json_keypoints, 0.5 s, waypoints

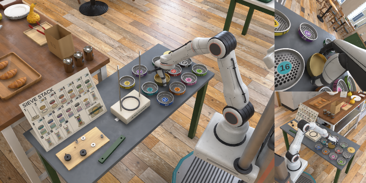R 604 -235 26, -12 -12 -99, 72 -69 0, 99, tips 22 6 177, 34 126 178, 9 126 178, -14 57 90, -30 56 81. Base. Camera 7 1006 1303, 38 -59 -72, -84 -54 0
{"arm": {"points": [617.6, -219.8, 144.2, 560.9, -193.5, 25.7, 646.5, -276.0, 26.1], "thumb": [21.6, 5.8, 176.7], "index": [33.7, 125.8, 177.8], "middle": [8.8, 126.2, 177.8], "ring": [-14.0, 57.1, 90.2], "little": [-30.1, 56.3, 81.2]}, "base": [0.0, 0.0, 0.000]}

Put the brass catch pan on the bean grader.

{"arm": {"points": [616.4, -216.8, 162.7, 565.1, -195.8, 44.2, 639.9, -267.9, 44.6], "thumb": [22.3, 20.3, 176.6], "index": [32.7, 116.5, 178.1], "middle": [9.2, 118.8, 177.1], "ring": [-13.9, 58.2, 83.8], "little": [-29.9, 57.8, 76.1]}}
